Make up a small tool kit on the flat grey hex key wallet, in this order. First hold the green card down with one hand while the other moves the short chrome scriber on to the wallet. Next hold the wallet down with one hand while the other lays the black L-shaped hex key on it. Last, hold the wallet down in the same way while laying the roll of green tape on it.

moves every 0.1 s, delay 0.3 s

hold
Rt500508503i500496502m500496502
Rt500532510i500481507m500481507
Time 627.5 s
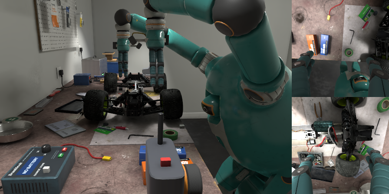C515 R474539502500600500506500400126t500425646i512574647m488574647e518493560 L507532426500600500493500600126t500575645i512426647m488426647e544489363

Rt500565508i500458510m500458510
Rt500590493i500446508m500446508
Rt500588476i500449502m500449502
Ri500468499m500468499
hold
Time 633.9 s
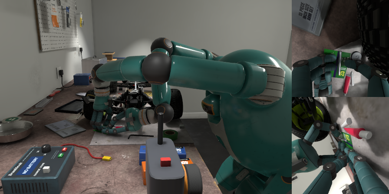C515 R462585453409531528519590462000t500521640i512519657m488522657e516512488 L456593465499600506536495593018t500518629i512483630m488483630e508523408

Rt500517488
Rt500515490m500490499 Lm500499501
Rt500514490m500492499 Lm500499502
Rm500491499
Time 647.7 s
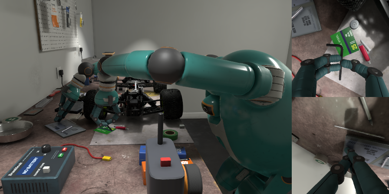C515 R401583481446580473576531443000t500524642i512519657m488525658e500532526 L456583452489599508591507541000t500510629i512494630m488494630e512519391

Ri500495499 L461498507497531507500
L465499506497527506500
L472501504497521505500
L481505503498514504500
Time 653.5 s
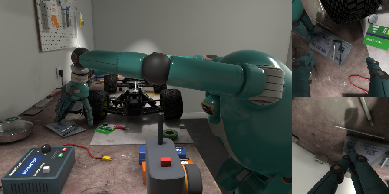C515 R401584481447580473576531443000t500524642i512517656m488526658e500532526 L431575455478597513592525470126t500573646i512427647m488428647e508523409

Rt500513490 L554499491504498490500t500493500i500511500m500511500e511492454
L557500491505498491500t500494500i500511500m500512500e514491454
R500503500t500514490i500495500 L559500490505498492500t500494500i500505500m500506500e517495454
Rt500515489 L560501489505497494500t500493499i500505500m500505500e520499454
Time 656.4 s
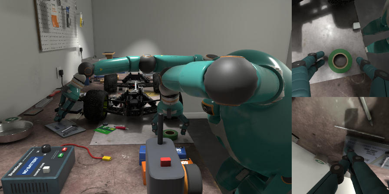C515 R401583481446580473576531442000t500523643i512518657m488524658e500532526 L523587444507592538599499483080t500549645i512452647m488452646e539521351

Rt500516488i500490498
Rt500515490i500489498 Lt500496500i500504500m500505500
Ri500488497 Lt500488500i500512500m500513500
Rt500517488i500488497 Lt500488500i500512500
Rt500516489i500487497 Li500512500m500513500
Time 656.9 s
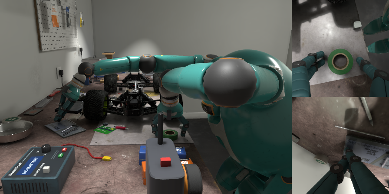C515 R400583481446580473575532442000t500522643i512518657m488523658e500532526 L523588444506592538599500483077t500547645i512454647m488454646e539521351

Rt500517488i500486496 Lt500489500i500512500m500512500
Rt500516489i500486496 Lt500498500i500502500m500502500
Rt500517488i500485495 L501502499t500495499i500502499m500504500
Rt500516489i500484495 Lt500492498i500504499m500506499
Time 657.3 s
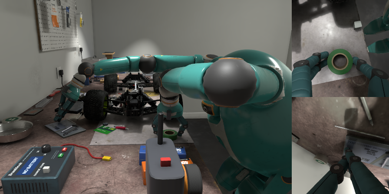C515 R401583481446580473576531442000t500522643i512518657m488523658e500532526 L523587444506592538599500483055t500537646i512466647m488463646e539521351

Rt500517488i500485495
Rt500515490i500493498 Lt500491498i500507499m500509499
Ri500496500
hold
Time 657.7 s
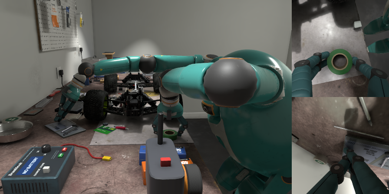C515 R401584481447580473576531443000t500523643i512515656m488523658e500532526 L523588444506592538599500483054t500536645i512466646m488463646e539522351

Ri500496500 Lt500492499m500510499
Ri500497500 L501500499
L500495498m500509500
Ri500495499 L497489498500499499500
Ri500493499 L488485500500496500500
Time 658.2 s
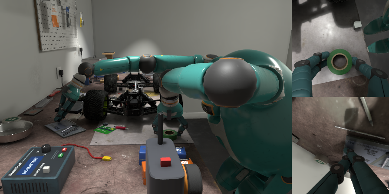C515 R400583481446580473575532442000t500523643i512517657m488523658e500532526 L523587444506592538599500483054t500536645i512466646m488463646e539521351

Ri500494499 L478484502499493500500
Ri500492499 L463487506498488500500
Ri500495499 L449491509498483500500e481496518
R500503499 L441494510499481501500e479497521
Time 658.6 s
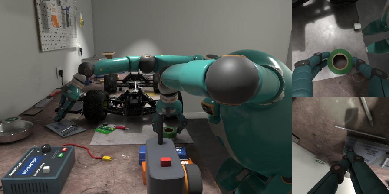C515 R401583481446580474575532443000t500523643i512517657m488523658e500532526 L518582444504593538599500489054t500536645i512466646m488463647e539519351

Ri500494499 L439495509499480501500e479499522
Ri500495499 L439496507500480500500e479501523
R500502499i500495499 L438497505501480499500e480504524
Ri500493499 L437497504501480499500e480504526
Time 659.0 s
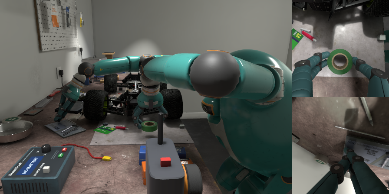C515 R401583481446580473576532443000t500523643i512517657m488523658e500532526 L494579448495593535599499516054t500536645i512466646m488463647e530518360

Ri500494499 L437497503502480499500e481504527
Ri500496500 L437498504502480499500e481503531
L438499506502479500500
Ri500495499 L439498511501478502500
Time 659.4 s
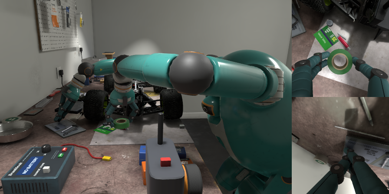C515 R400583481446580474576531443000t500523643i512517657m488523658e500532526 L469577449488593534591497541054t500536645i512466646m488463647e521520371

R501503499t500516489i500493499 L440498516501477505500
Rt500515490i500492498 L442500522501476508500
Ri500490498 L445501524501476510500
R500502499i500489498 L453502524501479510500
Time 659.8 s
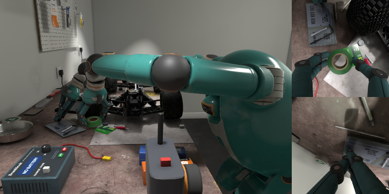C515 R401583481446580474576532443000t500523643i512517657m488523658e500532526 L439576454475592530570496571054t500536645i512466646m488463647e512522389

L463504521501483509500
Ri500492499 L475509514501490507500
L484511508500495504500
Ri500491498 L492509503500497502500
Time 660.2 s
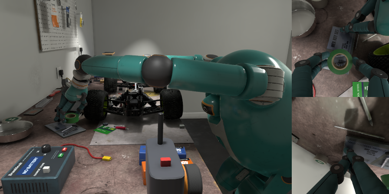C515 R401583481447580473576531443000t500523643i512517657m488523658e500532526 L420577462458588522548501588054t500536645i512466646m488463647e508525412

hold
Rt500516489i500489498
Rt500514490i500492498
Ri500494499 L499501500
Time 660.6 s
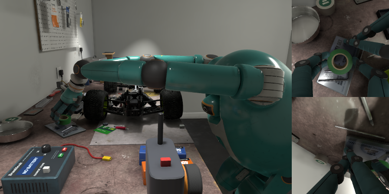C515 R400583481447580473576531443000t500523643i512517657m488523658e500532526 L414581465452586519540503591054t500536645i512466646m488463647e507528418

L496505502500502501500
Rt500516489i500493499 L494509504500503502500
Rt500515490 L494510503499502502500
Ri500495499 L496508502
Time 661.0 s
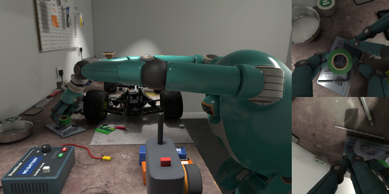C515 R401583481447580473576531443000t500523643i512517657m488523658e500532526 L414581465452586519541503591054t500536645i512466646m488463647e507529419

Rt500514490i500494499 L498507501500501501500
L499505501t500493499i500504500m500507499
Ri500492499 Lt500498500i500501500m500502500
Lt500501500i500499500m500499500
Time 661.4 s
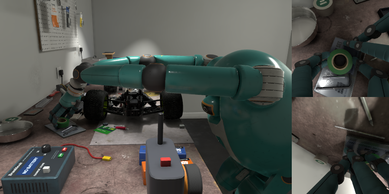C515 R400583481447580473576531443000t500523642i512517657m488523658e500532526 L412585466450585520543505590054t500536645i512466646m488463647e507532421

Ri500495499 Lt500502500i500498500m500498500
Ri500492498 Lt500503500i500497500m500497500
R501503499t500516488i500491498 Lt500504500i500496500m500496500
Rt500515490i500495499 Lt500507500i500492500m500493500
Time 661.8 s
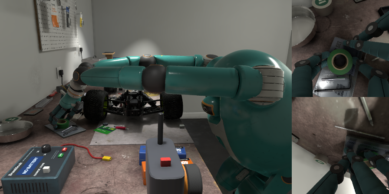C515 R400583481446580473576531443000t500523643i512517657m488523658e500532526 L411586466450584520544505590057t500538645i512465647m488462647e507532421

R500502500i500497500 Lm500495500
Rt500516489 Lm500497500
Rt500515490i500496499
Ri500493499
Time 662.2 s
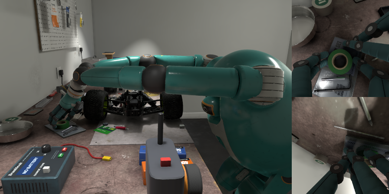C515 R401583481446580473576531443000t500523643i512516656m488523658e500532526 L411586466450584520544505590066t500542646i512460647m488458647e507532421

Ri500492498
Ri500495499
Ri500493499
Ri500496500
R500501500 L500499500
R500494500i500493499 L500493499
R500486500500500500500 L501486498
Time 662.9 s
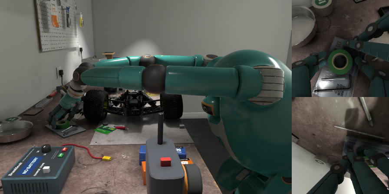C515 R401583481446580473576531443000t500523643i512517657m488523658e500532526 L411586466450584520544505590071t500545645i512457647m488456647e507532421

R496479505499498502500i500492499 L505482494500499499500
R494478512499496504500t500516489i500494499 L511481487500498497500t500504500i500495500m500496500
R493480522499494506500t500514490 L518481476500498496500t500513500i500487500m500488500
R495482528499494506500 L525482467501498495500t500518500i500481500m500481500
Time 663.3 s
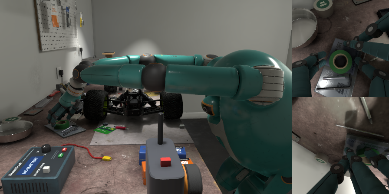C515 R400579481446580473576532443000t500523643i512519657m488523658e500529527 L412582466450584520543504590071t500545645i512457647m488456647e507529418

R507485529501500501500 L530483463502500496500
R521487526503506496500t500516489 L532483464503502497500t500509500e515481443
R529488522503507494500t500514490i500493498 L531485467503503499500
R530490519502507494500i500493498m500490498 L528488472501503501500
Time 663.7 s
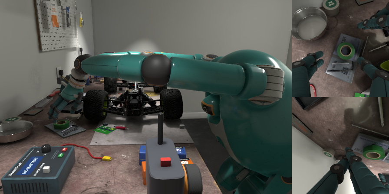C515 R398571491443576468577536448000t500523643i512520657m488523658e501525540 L421573454454587519541501591098t500558646i512443647m488443647e510520397

R524492515500504496500t500515489i500493497m500490497 L524492478499502502500
R518492511499500499500t500513490 L520493483498500503500
R513492508498498500500t500513491i500494496m500491496 L515495487498499503500
R509492506498498500500i500493496m500490496 L512496490498499503500
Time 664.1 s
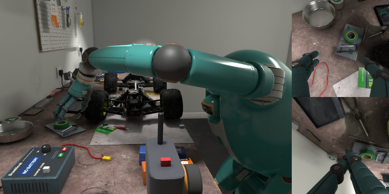C515 R411566501446581477574532441000t500523643i512519657m488522658e506516554 L435567440454586523544500590110t500564646i512437647m488437647e518515377

R505496503t500512491i500493496m500490498 L507499494
R502499501500499500500t500509493i500494497m500491499
Ri500495497
Rm500491499
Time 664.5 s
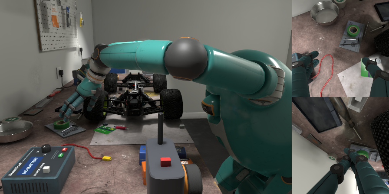C515 R415563504446580474575531442000t500526641i512516654m488519655e509515561 L440565436450584520543504590110t500564646i512437647m488437647e523512371

Rt500510493i500497498m500491499
Rt500509493i500498498m500491499
Rm500488497
Rt500507494i500498499m500489497
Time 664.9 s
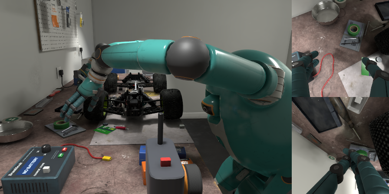C515 R415563504446580474575531442000t500526641i512514652m488521657e509515561 L441565436450584520543504590110t500564646i512437647m488437647e523512371

Rt500508494i500498500
Rm500493498
Rm500494498
Ri500498500
Rt500508494i500498500
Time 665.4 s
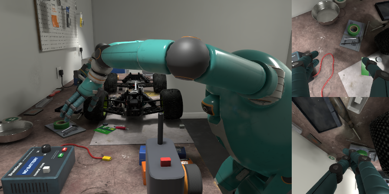C515 R415563504446580474575531442000t500526641i512514652m488520656e509515561 L441565436450585520543504590110t500564646i512437647m488437647e523512371

Rm500494499
Rm500494500
Ri500498499
hold
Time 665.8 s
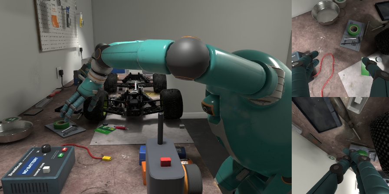C515 R415563504446580474575531442000t500526640i512515652m488520655e509515561 L441565436450585520543504590110t500564646i512437647m488437647e523512371

Rm500493500
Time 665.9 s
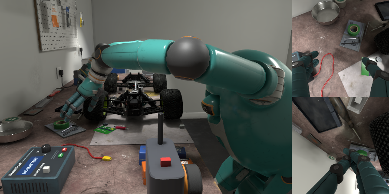C515 R415563504446580474575531442000t500526640i512515652m488520656e509515561 L441565436450585520543504590110t500564646i512437647m488437647e523512371

hold
Rm500489498
Rm500491498
Ri500499500m500492498
Rm500491497
Ri500498501m500493498
Ri500498501m500494498
hold
Rm500494499
hold
Ri500498499m500494500
Rm500494500
Rm500494500
Ri500498499
Rm500490498
Ri500498499m500493498
Rm500491497
Rt500508494m500494498
Ri500499499
hold
Rm500494500
hold
Ri500499499
hold
Ri500499500m500490497
Ri500499501m500493498
Rm500490497
Rm500494498
Rt500507495m500494499
Rt500508494
Rm500494500
Rm500494500
Rm500494500
hold
Rm500490498
Rt500508494i500498499m500493498
Rm500491497
Ri500499499m500494498
hold
Rt500507495i500499499
Rt500507494m500494500
hold
hold
Rt500507495
Ri500499500m500494498
Ri500499501
Rt500508494
Rt500507495i500499501m500494498
Rt500508494
Rt500507495m500495499
Rm500495500
Ri500498499
Rm500494500
Rt500508494m500494500
hold
hold
Ri500499499m500491498
Rm500493498
hold
Rm500494498
Rt500507495i500499500m500494498
Ri500499501
hold
Ri500498500
hold
Ri500498499m500495500
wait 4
Ri500499499
Rm500494498
hold
hold
hold
Rt500507495
hold
Rm500494500
hold
Rt500506495m500494500
Rm500494499
Rm500494498
Rt500508495i500499500
Ri500499501
hold
Rt500506495
hold
hold
Rt500507495i500498499
Rt500508495m500495500
hold
Rt500507495m500494501
Rt500506495m500494500
Ri500498499
Rt500506496m500491497
Rt500507495i500499500
Rt500508494m500491497
Rt500506496i500499501m500495498
Rt500506495
Rt500507495
Rt500506496i500498499
Rt500507495
Rm500495500
Rt500505496
Rt500506495m500495501
Rm500494500
Rt500507495m500494499
Rt500508494i500499500
Rt500507495i500499501m500494498
Rt500508494
Rt500507495m500495498
Rt500508494m500495498
Rt500507495i500498499
Rt500508494m500495499
Rt500507495m500495500
Rt500508495
Rt500507495i500498499m500495501
hold
Rt500505496
Rm500490498
Rt500507495m500491497
Ri500499500
Rt500508494i500499501m500495498
hold
hold
Rt500507495
Rt500508494i500498499
Rt500507495m500495500
hold
Rt500508494
hold
hold
Ri500498499
Rm500494498
Rt500507495
Rt500508494i500499499
done
